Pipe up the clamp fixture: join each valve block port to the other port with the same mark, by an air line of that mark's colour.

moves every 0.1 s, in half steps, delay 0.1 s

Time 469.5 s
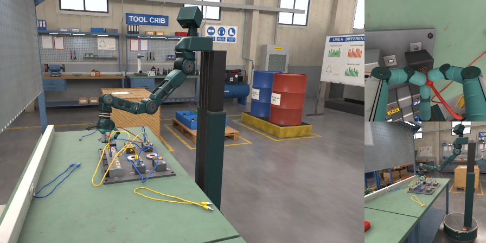C514 R399622626504591541516459590007t500493631i512507636m487507636e452577655

hold
R499500496
R499502496
R499502496499500497500
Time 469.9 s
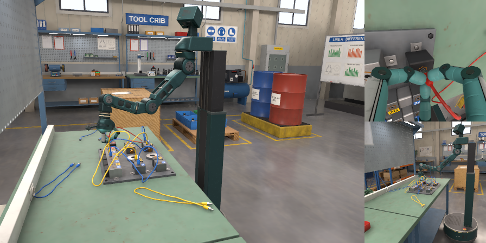C514 R399622625504591541516459590007t500492632i512507636m487507636e452577655

Rt500500499
hold
hold
R499500497
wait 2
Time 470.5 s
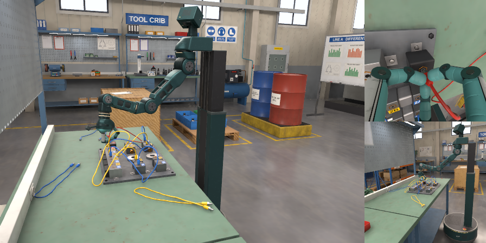C514 R399622625505591541516459590007t500493631i512507636m487507636e452576655

hold
Rt500500501i489494492
Rt500497503i493496495m508496495
Rt500493504i499499498m502499498
Rt500492504i502501500m499501500
Rt500494503i502501500
Ri502501501m499500501
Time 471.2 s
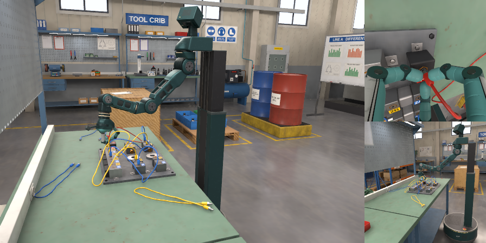C514 R399622625505591540516459590014t500485635i513508636m486508636e452576655

R501500503496500501500
R503500505482500503500
R502502507469500505500
R501502509463500505500
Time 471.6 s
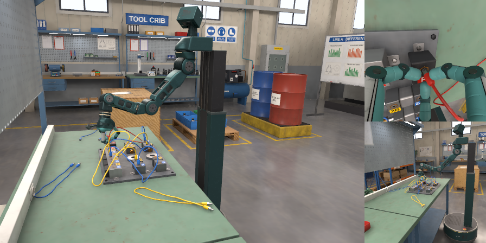C514 R399623625503595532516468593017t500484636i514508637m485508637e453578657

R501500509463500505500
R502500507465500505500
R503502505470500503500
R501502503483500501500
